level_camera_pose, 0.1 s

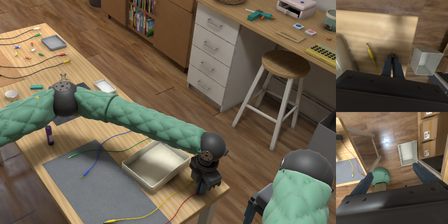R 263 648 380, 0 100 0, 64 0 -77, 110. L 189 957 739, 0 100 0, 51 0 -86, 6. Camera 968, 5 64 76, 100 -8 0
R566662345500600500564500423110 L547739435500600500551500414006

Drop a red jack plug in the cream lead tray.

L547738435500600500551500414001
